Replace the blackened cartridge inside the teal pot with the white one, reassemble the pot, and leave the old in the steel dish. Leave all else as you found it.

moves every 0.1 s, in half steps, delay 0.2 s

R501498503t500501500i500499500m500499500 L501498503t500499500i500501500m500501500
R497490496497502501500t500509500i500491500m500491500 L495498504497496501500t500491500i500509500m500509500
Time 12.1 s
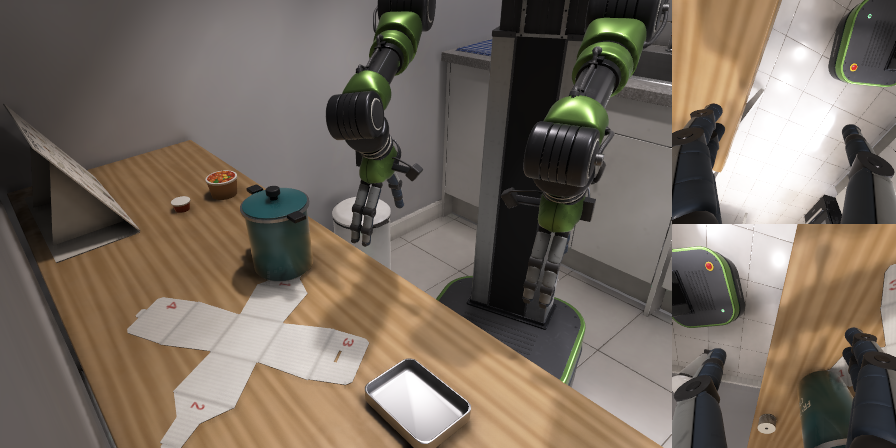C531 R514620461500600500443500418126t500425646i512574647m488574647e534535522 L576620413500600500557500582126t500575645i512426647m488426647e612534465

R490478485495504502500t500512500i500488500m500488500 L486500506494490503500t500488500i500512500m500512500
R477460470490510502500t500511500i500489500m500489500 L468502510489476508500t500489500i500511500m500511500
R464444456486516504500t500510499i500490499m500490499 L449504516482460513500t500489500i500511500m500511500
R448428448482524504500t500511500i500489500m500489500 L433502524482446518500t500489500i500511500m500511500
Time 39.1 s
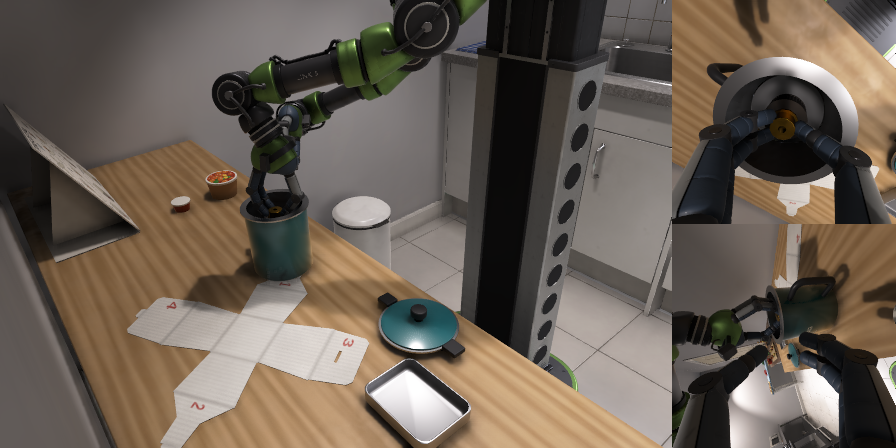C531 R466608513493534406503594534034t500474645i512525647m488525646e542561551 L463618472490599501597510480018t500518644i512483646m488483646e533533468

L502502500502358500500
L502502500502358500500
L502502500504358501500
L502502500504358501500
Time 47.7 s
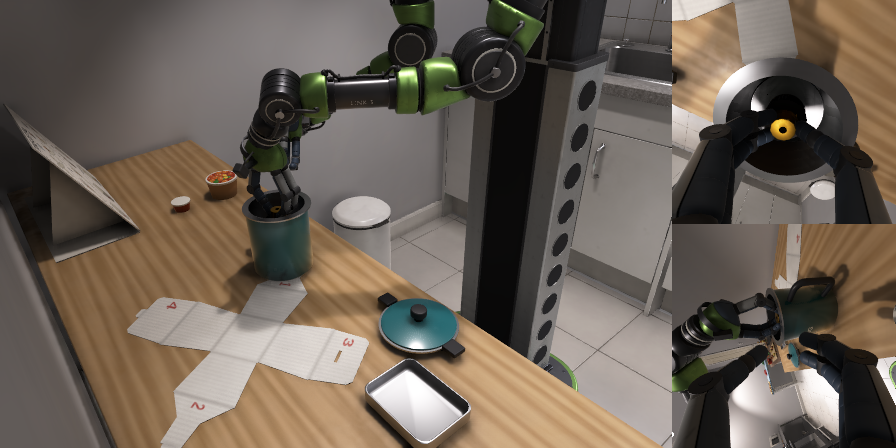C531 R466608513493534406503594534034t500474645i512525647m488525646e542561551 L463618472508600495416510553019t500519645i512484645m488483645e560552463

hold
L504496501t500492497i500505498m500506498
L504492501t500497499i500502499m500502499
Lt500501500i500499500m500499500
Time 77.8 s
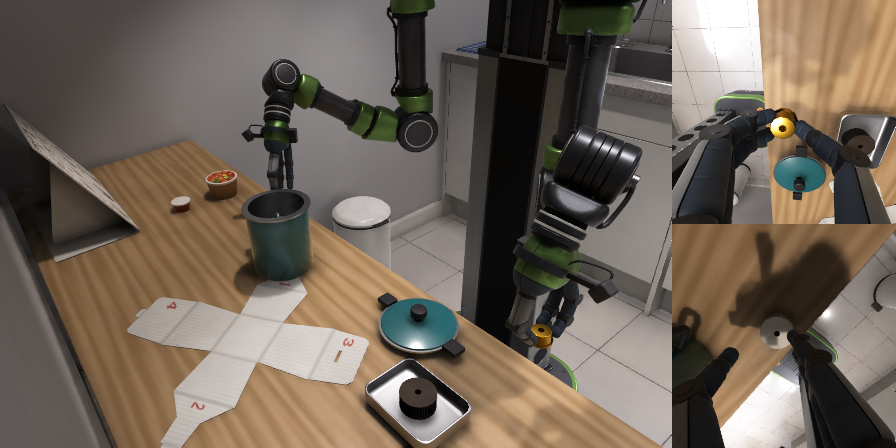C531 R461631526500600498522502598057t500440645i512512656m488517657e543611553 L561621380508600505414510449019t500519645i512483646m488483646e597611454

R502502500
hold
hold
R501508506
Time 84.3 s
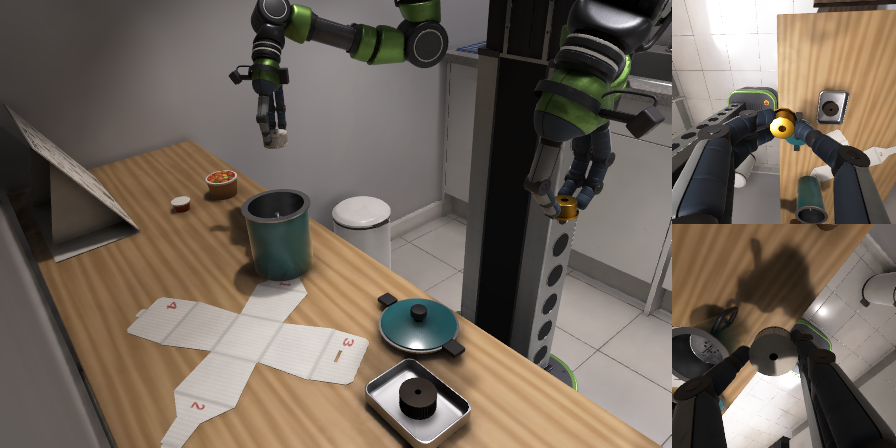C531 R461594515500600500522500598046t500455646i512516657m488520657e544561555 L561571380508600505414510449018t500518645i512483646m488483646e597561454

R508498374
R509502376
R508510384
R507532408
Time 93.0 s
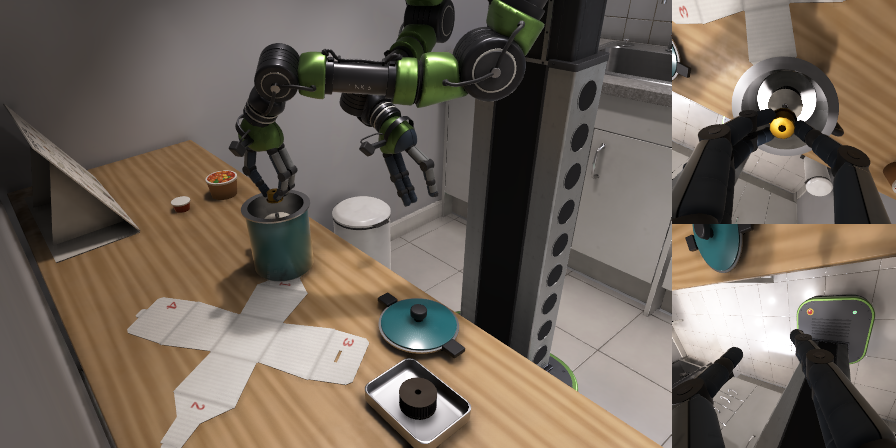C531 R532618481525591466446542573056t500445645i512516657m488521657e556554582 L463608473508600495415510552019t500518645i512482646m488483646e559552464

L504498499
hold
hold
hold
Rt500499500i500504500m500503500
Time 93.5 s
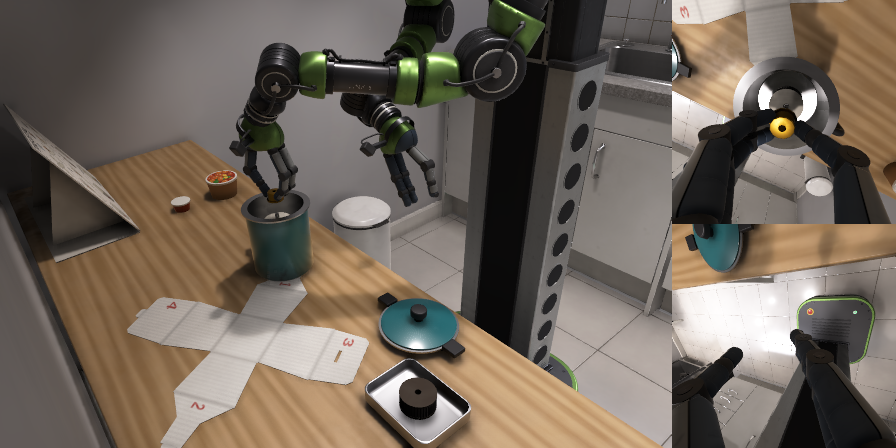C531 R532618481525591466446542573056t500445645i512516657m488521657e556554582 L463608473508600495415510552019t500518645i512482646m488483646e560552464

Rt500494502i500518501m500516500
Rt500489502i500533499m500535497
Rt500484500i500550491m500546491
Rt500489500i500539491m500534492
Rt500491499m500521493
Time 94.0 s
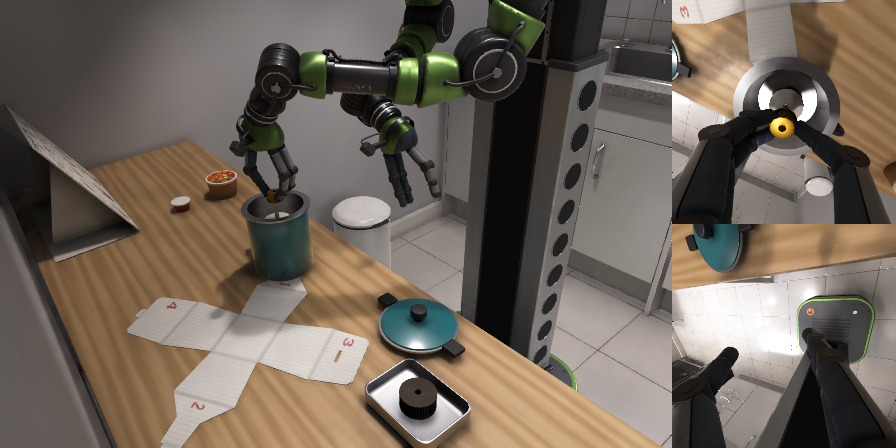C531 R532618481525591466446542573095t500434647i512543657m488549656e556554582 L463608473508600495415510552019t500518645i512482646m488483646e560552464

Rt500495499i500516494m500513494
hold
hold
L500504498
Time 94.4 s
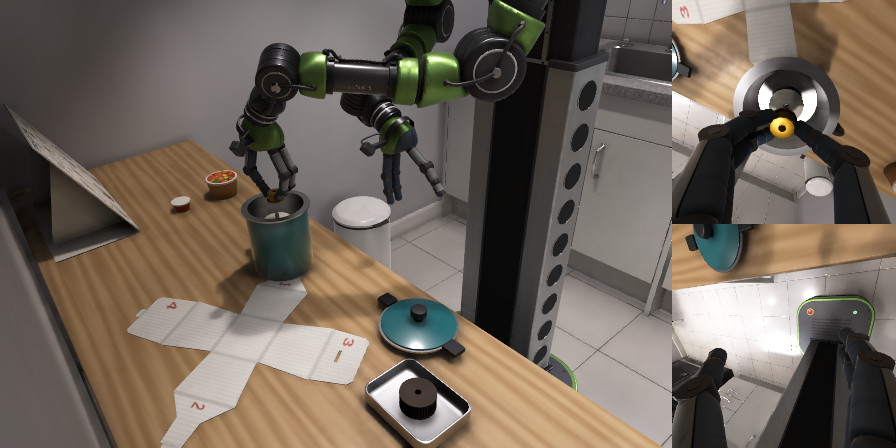C531 R532618481525591466446542573126t500425646i512571648m488571648e556554582 L463608473508600495415510552019t500518645i512482646m488483646e560552464

Rm500501500 L501512496
L501522496
L502528498
L502528498
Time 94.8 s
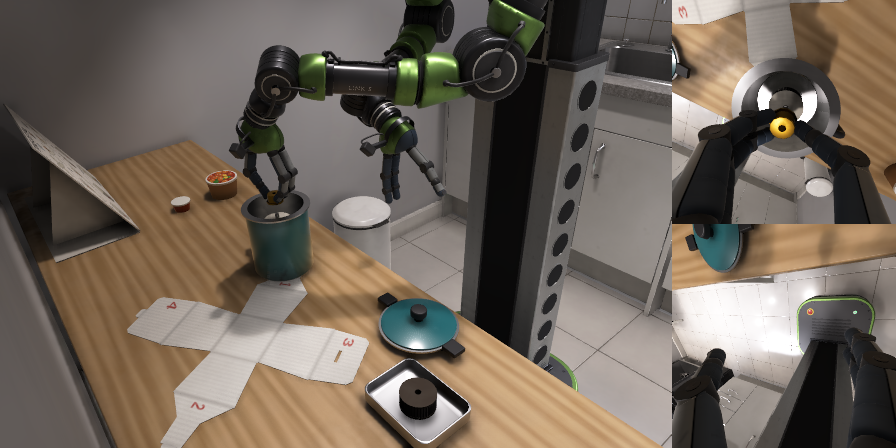C531 R532618481525591466446542573126t500425645i512573647m488574647e556554582 L463610472508600495415510552019t500518645i512482646m488483646e559552464

L502522498
hold
L502504500
hold
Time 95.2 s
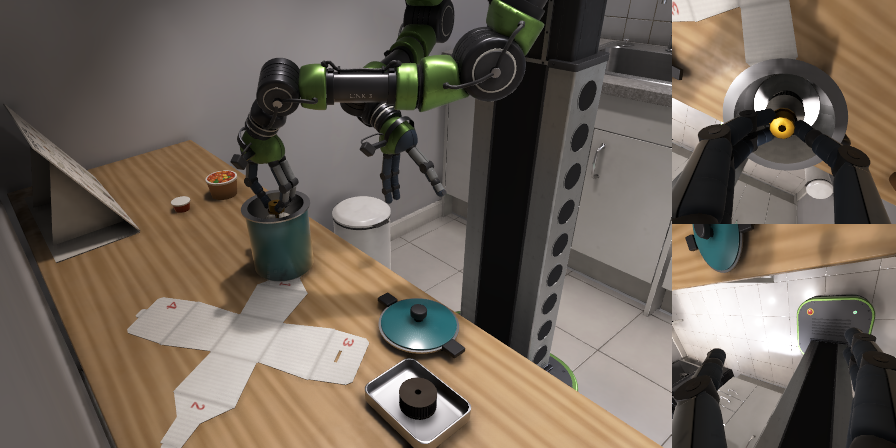C531 R532618481525591466446542573126t500425645i512573647m488574647e556554582 L463614472508600495415510552019t500518645i512482646m488483646e559552464

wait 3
L504498501
L504502501
L504506501
L504508501
L502510500
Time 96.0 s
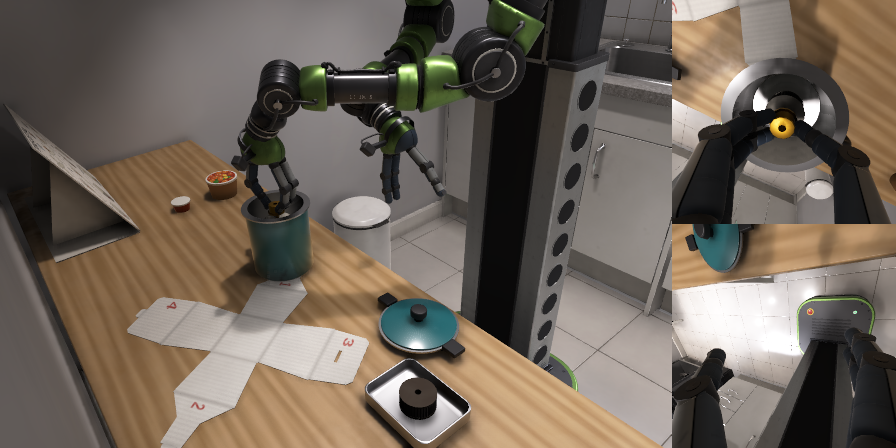C531 R532618481525591466446542573126t500425645i512573647m488574647e556554582 L463615472508600495415510552019t500518645i512482646m488483646e559552464

L502510500
L502510500
L502508500
hold
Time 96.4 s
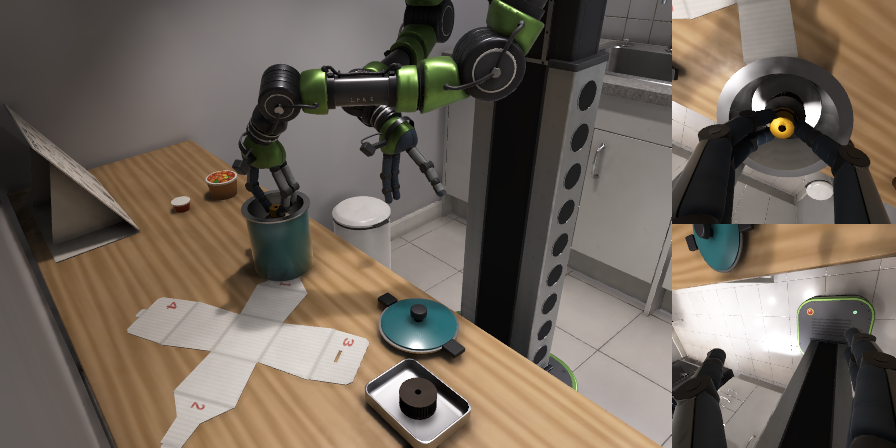C531 R532618481525591466446542573126t500425645i512573647m488574647e556554582 L463617472508600495415510552019t500518645i512482646m488483646e559552464

hold
hold
L504502501500550500500
L506504501500598500500
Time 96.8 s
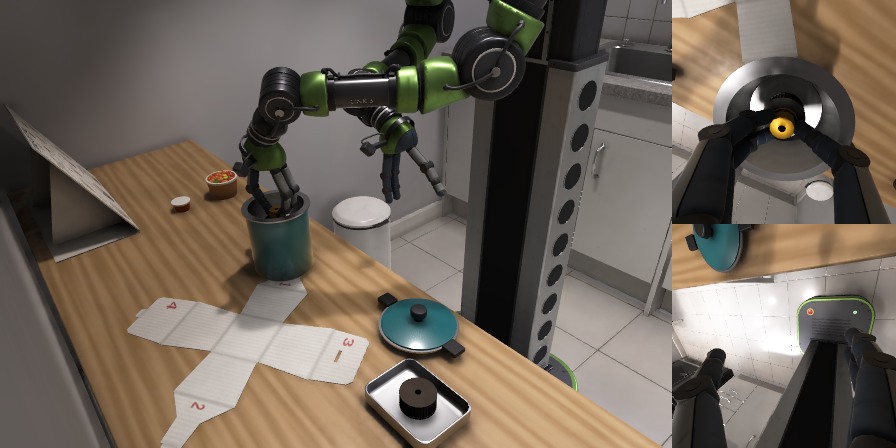C531 R532618481525591466446542573126t500425645i512573647m488574647e556554582 L463617472508600495415510552018t500518645i512482646m488483646e559552464

L506504501500636500500
L504504499502644500500
L504502499502646500500
L506502499502646498500
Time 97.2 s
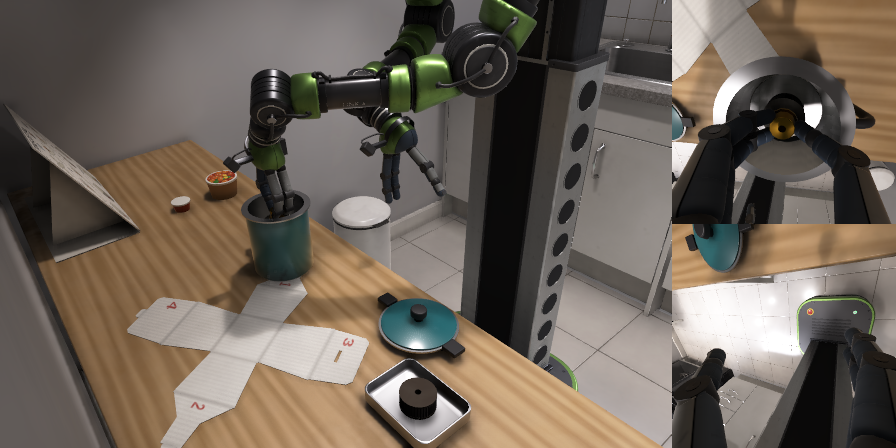C531 R532618481525591466446542573126t500425645i512573647m488574647e556554582 L463617472503599490467510594018t500518645i512482646m488483646e553548462

L506504499500646498500
L504504499500646498500
L504502499500646498500
L505502497500646498500
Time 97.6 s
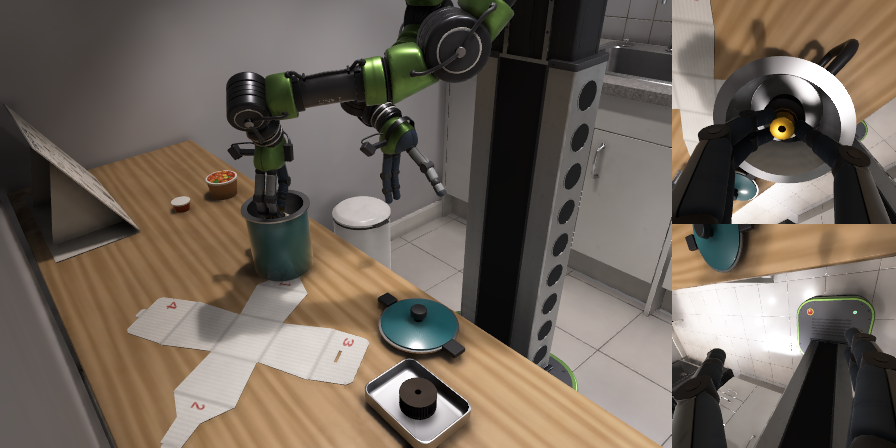C531 R532618481525591466446542573126t500425645i512573647m488574647e556554582 L463618472494599491551510585018t500518645i512482646m488483646e541541462

L504502499500646498500
L504502499500646498500
L504502499498646498500
L502502498498646500500
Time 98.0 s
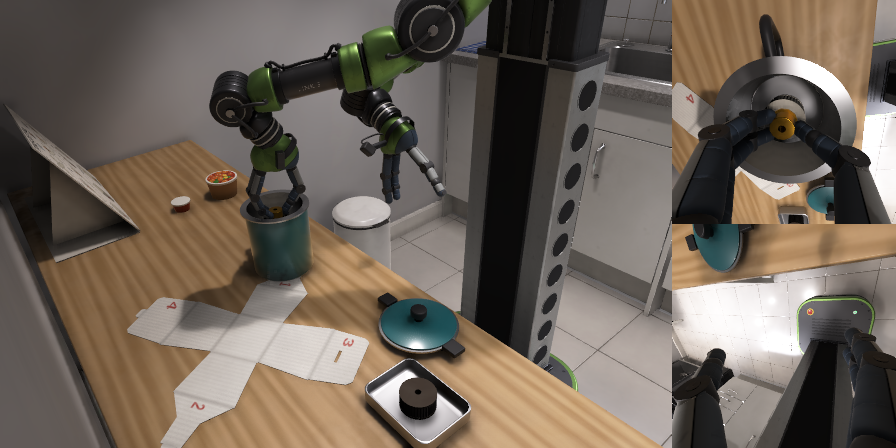C531 R532618481525591466446542573126t500425645i512573647m488574647e556554582 L463618472490599499598510515018t500518645i512482646m488483646e534534466

L502504498498648500500
L502504498498648500500
L502502500498648500500
L502502500498646500500
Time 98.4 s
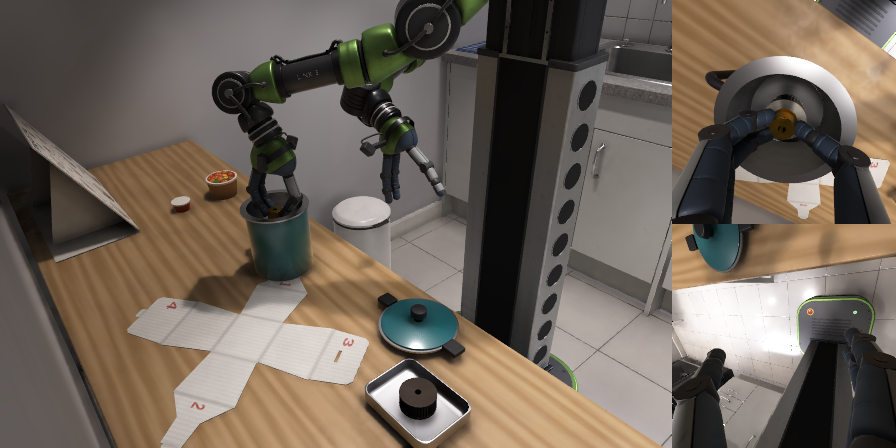C531 R532618481525591466446542573126t500425645i512573647m488574647e556554582 L463618471493599507573510433018t500518645i512482646m488483646e537536470

L502502500498646500500
L500504502498646502500
L502504502498646502500
L502502502500646502500
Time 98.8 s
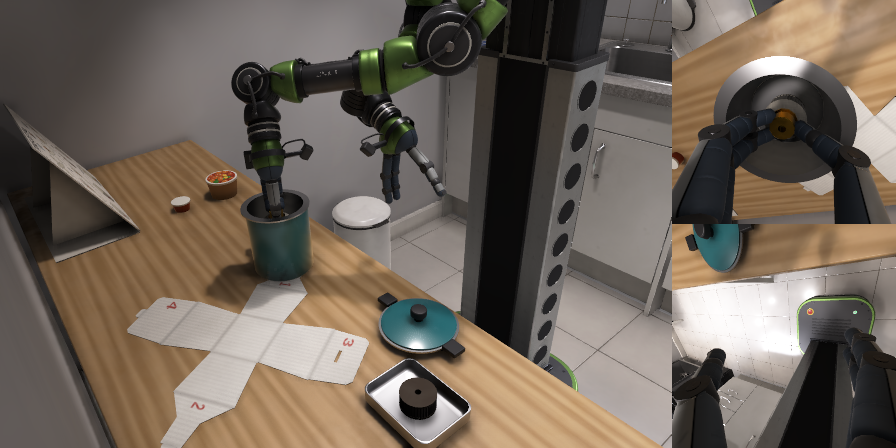C531 R532618481525591466446542573126t500425645i512573647m488574647e556554582 L463618471501599510495510401018t500518645i512482646m488483646e547544471

L504504503500646502500
L502504502500638502500
L502502500499598504500
hold
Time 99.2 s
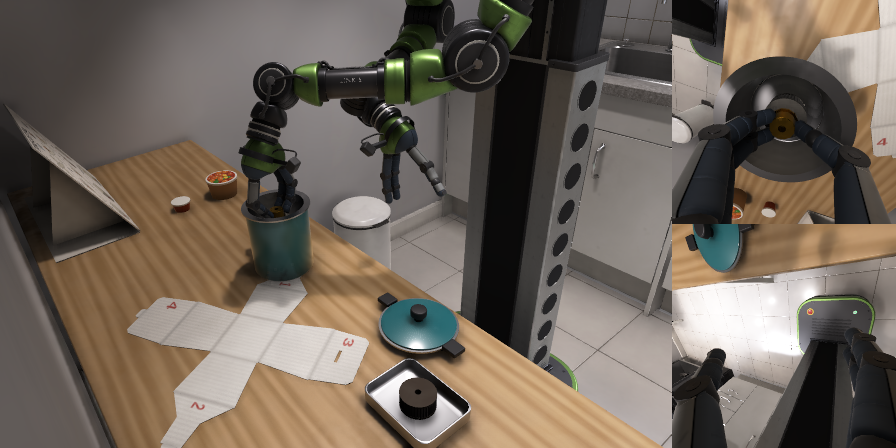C531 R532618481525591466446542573126t500425645i512573647m488574647e556554582 L463618472508599506421510440018t500518645i512482646m488483646e557551468

L502502498500516502500
hold
hold
Rt500504500i500496500m500496500 L504498499t500492498i500507498m500507498
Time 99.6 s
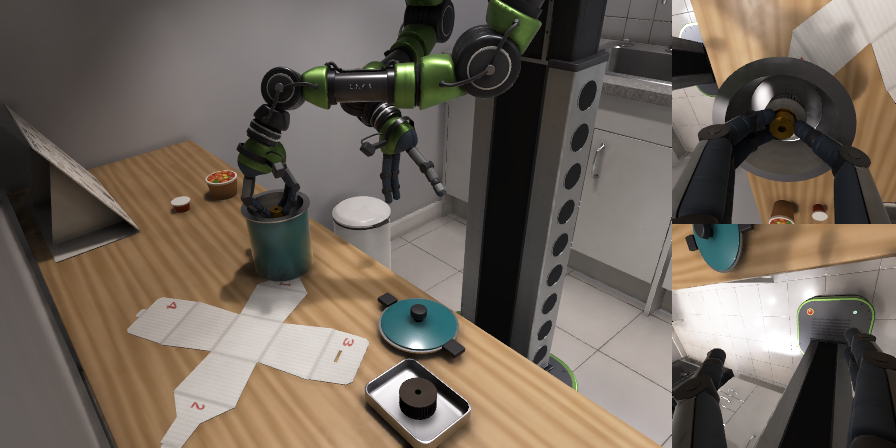C531 R532618481525591466446542573126t500425645i512573647m488574647e556554582 L462618472508600504409509459018t500518645i512482646m488483646e559552467

Rt500512500i500489500m500488500 L504494499t500497499i500503499m500502499
Rt500512500 Lt500501500i500499500m500499500
Rt500511499i500490499m500490499 L504494501500492500500t500502500i500498500m500498500
Rt500511499i500490499m500490499 L504496501500450500500t500503500i500497500m500497500
Rt500512500i500490500m500489500 L506496499500404500500t500504500i500496500m500496500
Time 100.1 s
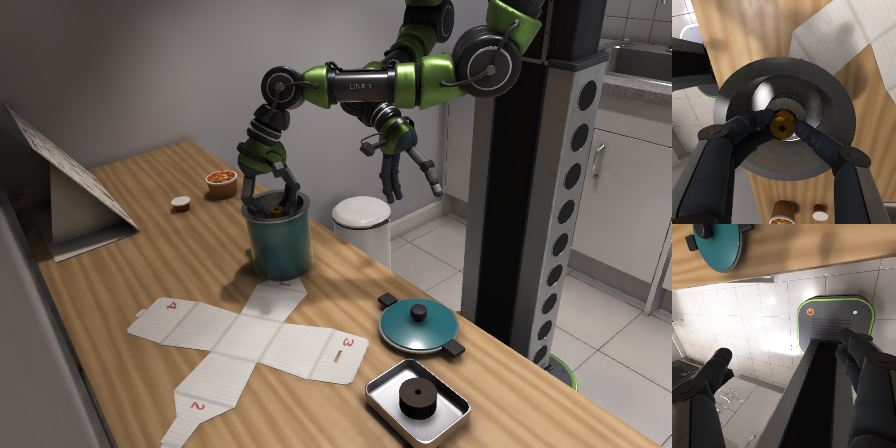C531 R532618481525591466446542573110t500436646i512563647m488563647e556554582 L463617472508600504409509459021t500520645i512481646m488482646e560552467

Rt500513500i500489500m500488500 L504498499500370500500t500505500i500495500m500495500
Rt500513500i500488500m500487500 L502498498500358500500t500505500
Rt500512500i500489500m500488500 L502498498500356500500t500503500m500497500
Rt500505500i500490500m500495500 L502498498500356500500t500501500
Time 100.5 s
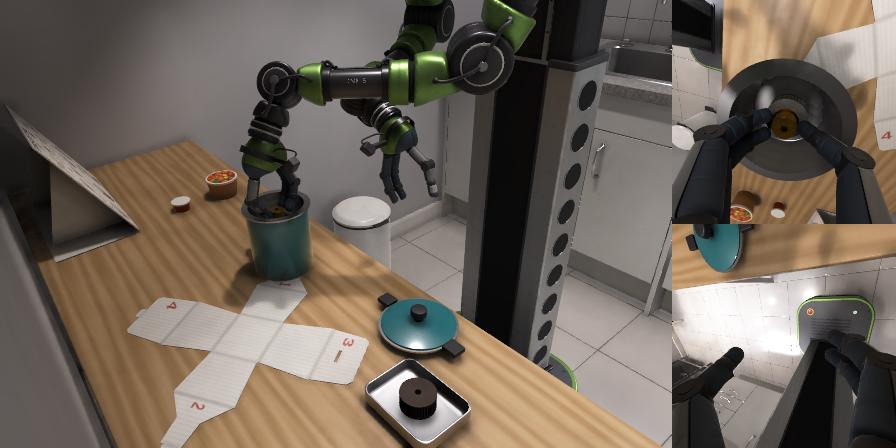C531 R532618481525591466446542573083t500450645i512551647m488550647e556554582 L463617472505600508446510416030t500525645i512477646m488477646e553548470

Rt500504500i500495500m500495500 L504498501498356500500
Rt500501500i500499500m500499500 L504498501498354500500
Rt500507500i500497500m500495500 L504498501500354498500
Rt500501500i500498500m500498500 L504498499500356498500
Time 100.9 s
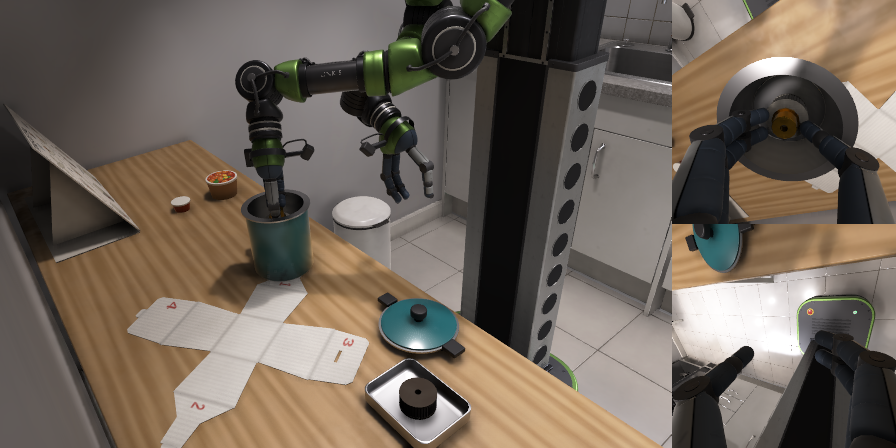C531 R532618481525591466446542573066t500458645i512541647m488541647e556554582 L463617472497600509530510405034t500527646i512476646m488475646e542541471

Rt500505500i500496500m500496500 L504496499500356498500
Rt500498500i500499500m500499500 L504496499500356500500
Rm500501500 L504498499500356500500
Ri500501500m500501500 L504498501500356500500
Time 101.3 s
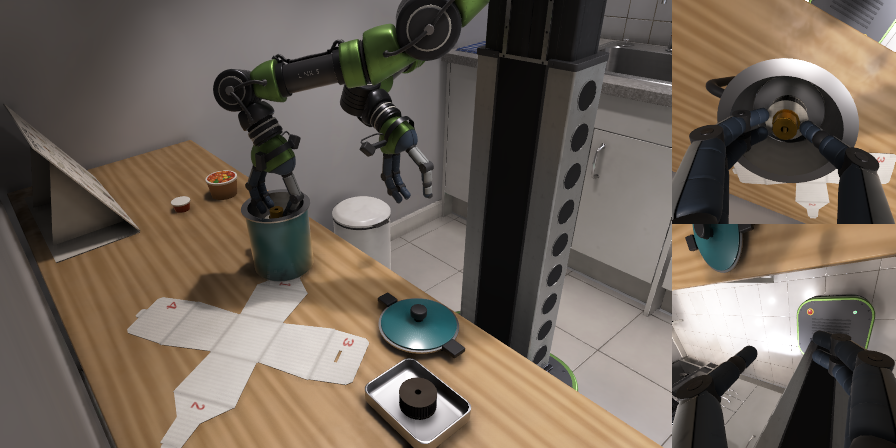C531 R532618481525591466446542573059t500462645i512538647m488538647e556554582 L463617472491600503593510464034t500527646i512475646m488475646e534534468

L502498500502356500500
L502498500502356500500
L504498501502354500500
L504498501502354500500
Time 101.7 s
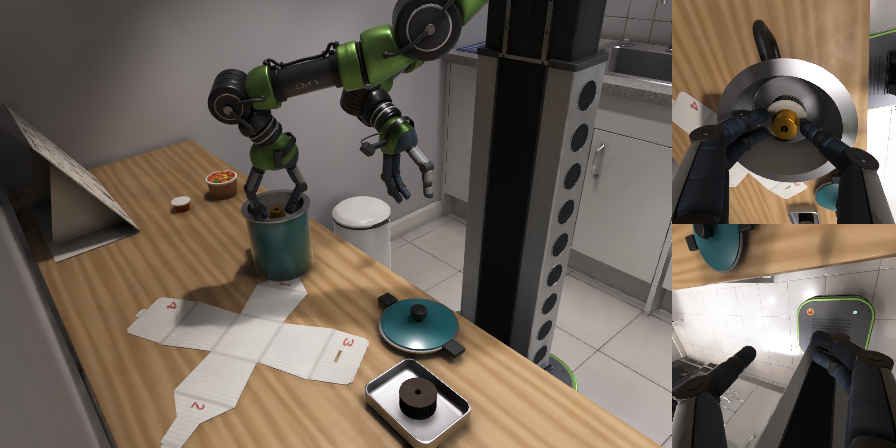C531 R532618481525591466446542573062t500460645i512539647m488539647e556554582 L463617472491599495587510548034t500527646i512475646m488475646e537537464

L504498501502356500500
L502498500502356500500
L502498500502356500500
L502500500502356500500
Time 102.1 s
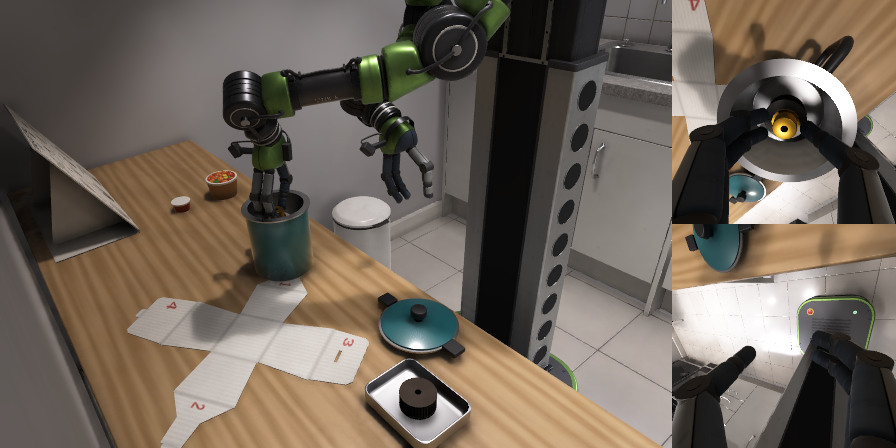C531 R532618481525591466446542573062t500460645i512539647m488539647e556554582 L463617472499599490518510598034t500527646i512475646m488475646e547545462

L502500500502356502500
L502498500500364502500
L502498500500404502500
L502498502
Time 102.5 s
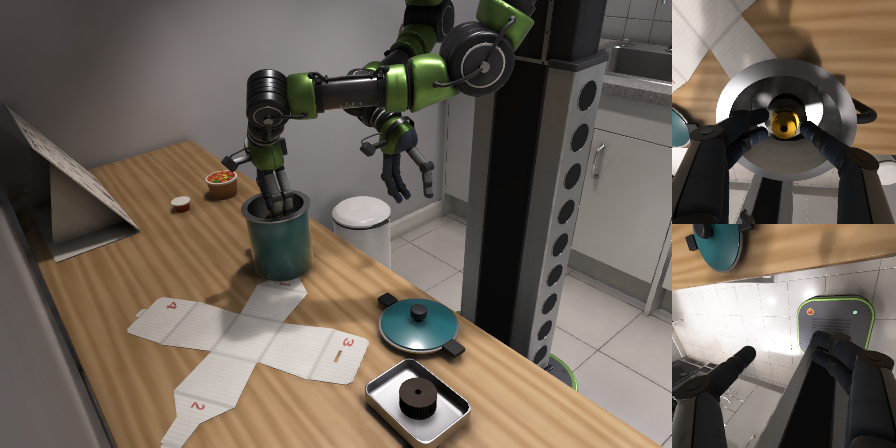C531 R532618481525591466446542573062t500460645i512539647m488539647e556554582 L463617472507599493435510576034t500527646i512475646m488475646e557551463

L502500500500486502500
L502500500
hold
Lt500496500i500503500m500504500
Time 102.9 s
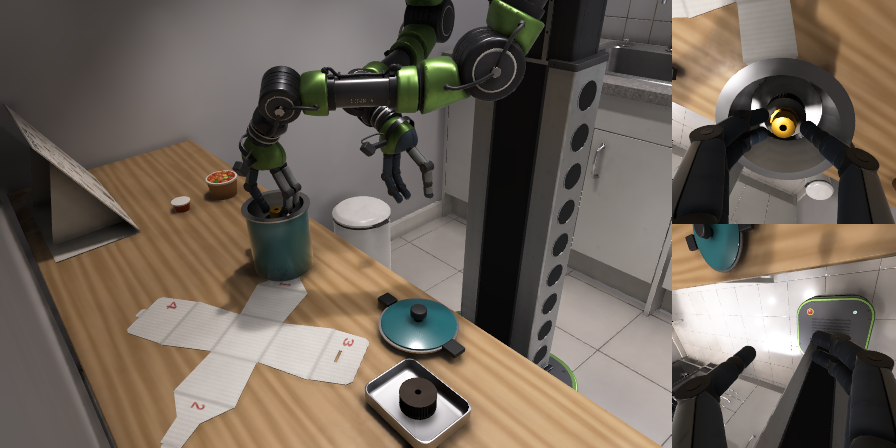C531 R532618481525591466446542573062t500460645i512539647m488539647e556554582 L463617472508600495415509552034t500527646i512475646m488475646e559552464

Lt500495500i500504500
L504498501t500495500m500504500
Lt500495500i500504500m500504500
Lt500495500i500504500m500504500
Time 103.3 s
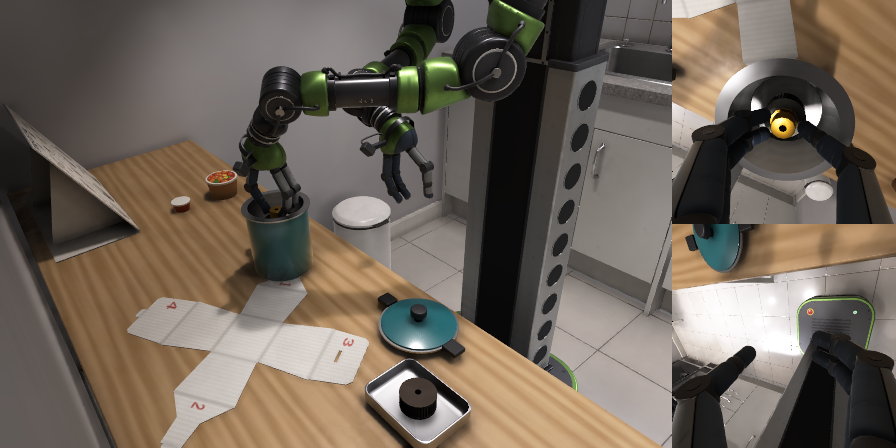C531 R532618481525591466446542573062t500460645i512539647m488539647e556554582 L463617472508600495415509552027t500522645i512479646m488478646e560552464

Lt500499500i500504500m500504500
Lt500499499i500501500m500501500
Lt500495498i500502499m500503499
Lt500489496i500505498m500506498
Lt500486495i500508497m500509497
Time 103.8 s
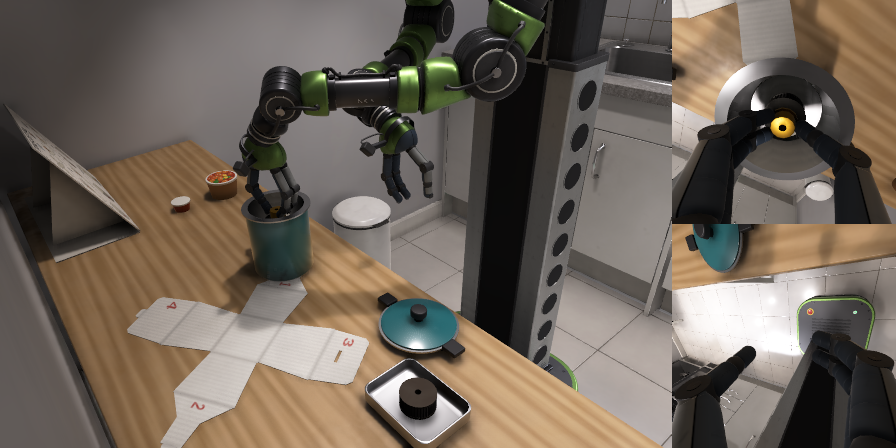C531 R532618481525591466446542573062t500460645i512539647m488539647e556554582 L463617472508600495415509552020t500519645i512482646m488482646e560552464

hold
Li500508498m500510497
hold
Lt500489496
L502498500500502500500
L502502500500516500500
L502506500500536500500
L504508501500572500500
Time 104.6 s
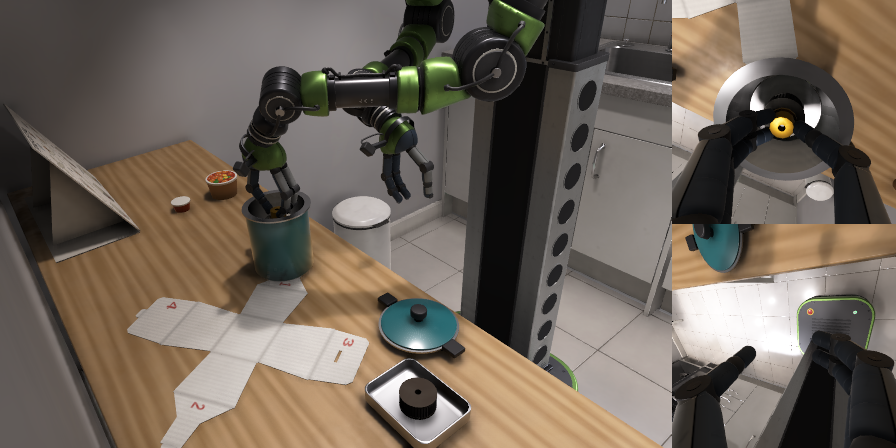C531 R532618481525591466446542573062t500460645i512539647m488539647e556554582 L463617472508600495417510554019t500518645i512482646m488482646e559552464

L504506501500608500500
L504506501500632500500
L504506499500640498500
L504506499502642498500
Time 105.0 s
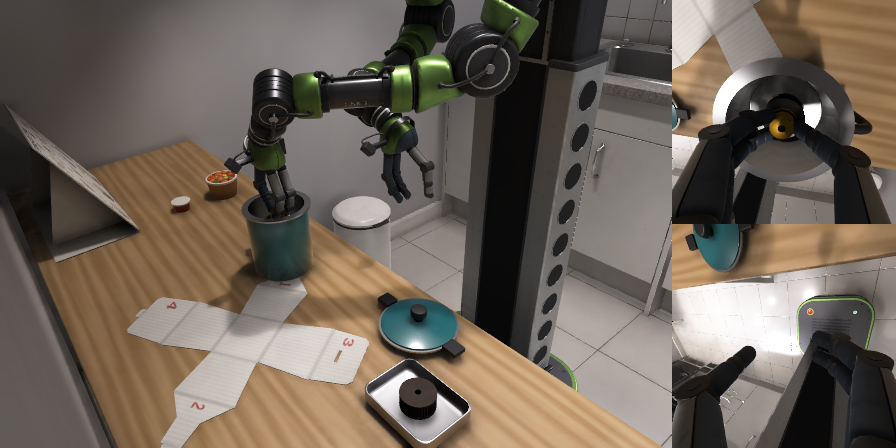C531 R532618481525591466446542573062t500460645i512539647m488539647e556554582 L463617472504599490458510590018t500517644i512482646m488482646e554549462

L504504499502642498500
L504504499502642498500i500509497
L506506499500642498500
L504506499500642498500
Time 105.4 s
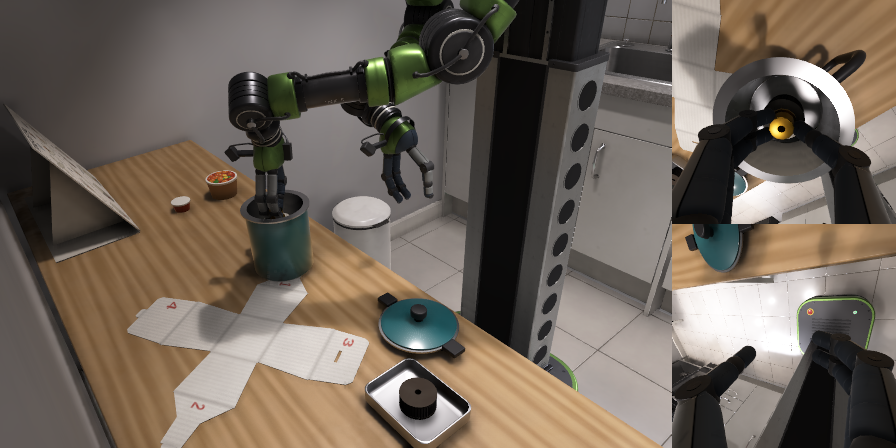C531 R532618481525591466446542573062t500460645i512539647m488539647e556554582 L463617472496599491541510591018t500517644i512482646m488482646e543542462

L504504499500642498500
L502504498500642498500
L504504499498642500500
L502504498498644500500
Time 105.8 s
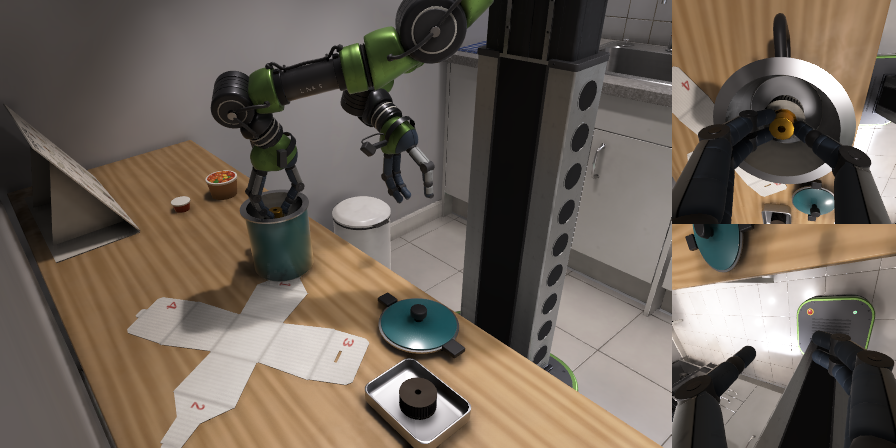C531 R532618481525591466446542573062t500460645i512539647m488539647e556554582 L463618472490599497595510529018t500518644i512483646m488482646e534534465

L502506498498644500500
L502504500498644500500
L502506500498642500500
L502506502498642500500
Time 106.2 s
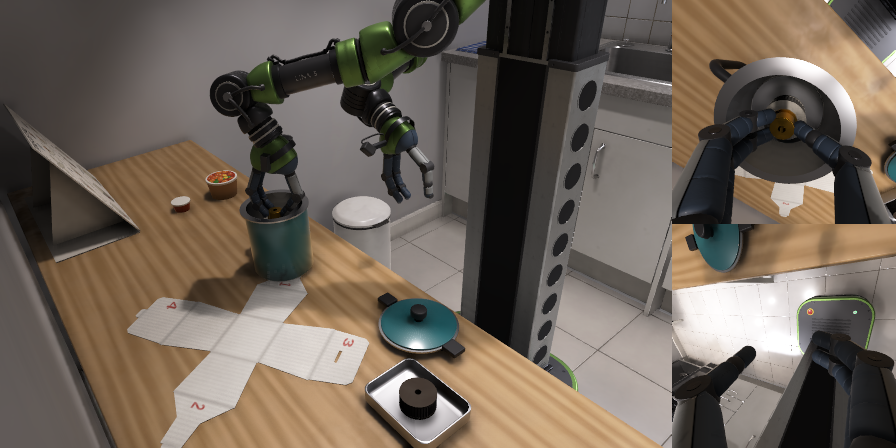C531 R532618481525591466446542573062t500460645i512539647m488539647e556554582 L463618471491599506584510446018t500518644i512483646m488482646e535535469

L500506502498642500500
L502504502498644500500
L502504502498644502500
L502506502500644502500
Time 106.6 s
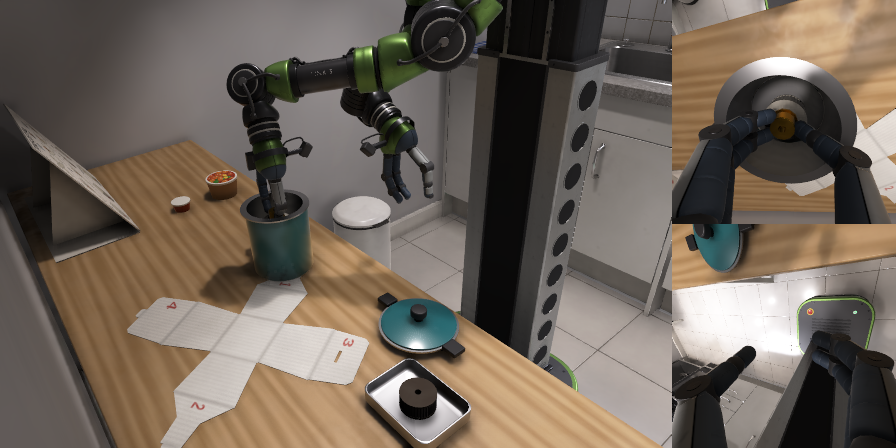C531 R532618481525591466446542573062t500460645i512539647m488539647e556554582 L463618471499599510514510401018t500518644i512483646m488483646e544543471

L501506504500642502500
L503506505500642502500
L504504503500634502500
L502504502500594502500
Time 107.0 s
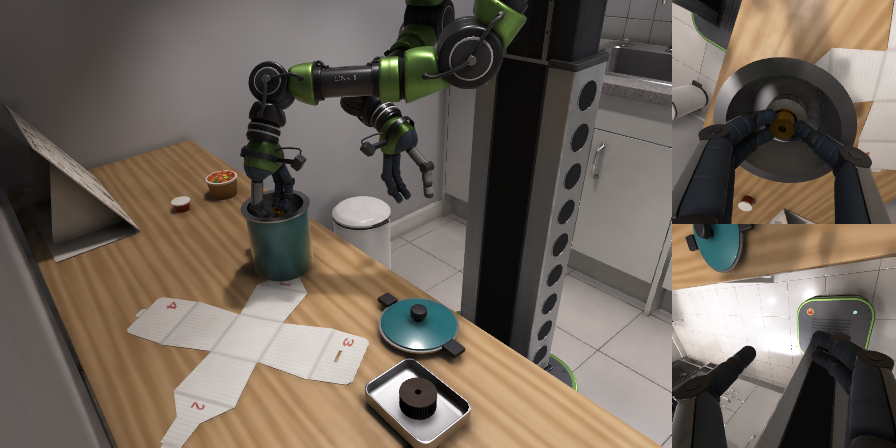C531 R532618481525591466446542573062t500460645i512539647m488539647e556554582 L463618472507599507434510426018t500518644i512483646m488483646e555549469

L502504500500548502500
hold
hold
hold
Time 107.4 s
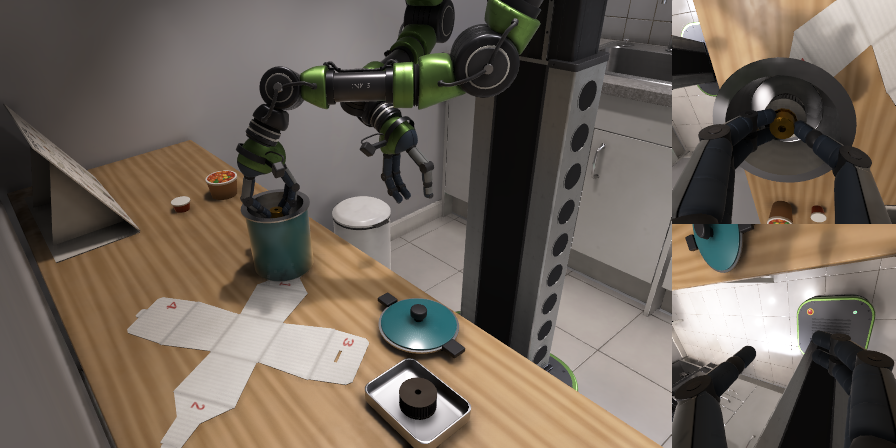C531 R532618481525591466446542573062t500460645i512539647m488539647e556554582 L463618472509600504410510458018t500518644i512483646m488483646e559552467

Rt500504500i500496500m500496500 L504500501t500492498i500506498m500507498
Rt500512500i500488500m500488500 L504496501t500497499i500502499m500502499
Rt500512500i500488500m500488500 Lt500501500i500499500m500499500
Rt500501500i500499500m500499500 L504498501500492500500t500502500i500498500m500498500
Rt500508499i500494499m500494499 L506498501500452500500t500503500i500497500m500497500
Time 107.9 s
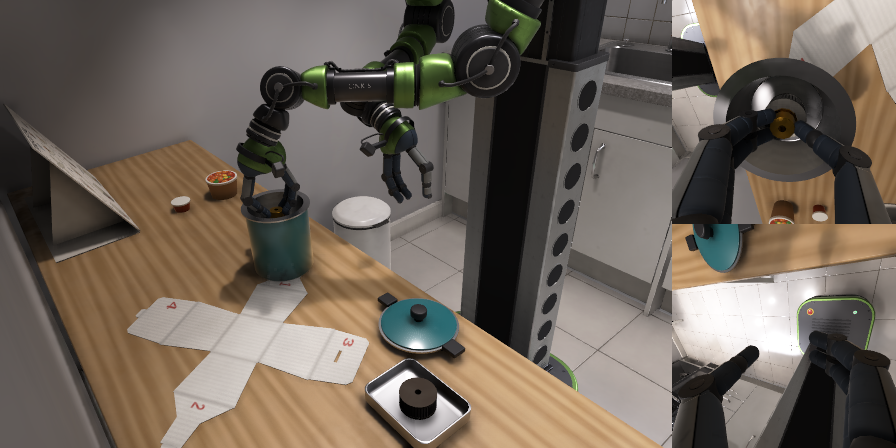C531 R532618481525591466446542573045t500469645i512531647m488531647e556554582 L463617472509600504410510459020t500519645i512482646m488482646e559552467

Rt500504500i500496500m500496500 L506498499500404500500t500504500i500496500m500496500
Rt500508499i500493499m500493499 L504498499500370500500
Rt500516495i500486497m500487497 L502498498500358500500t500502500
Rt500503500i500498500m500498500 L500498498498356500500i500498500m500498500
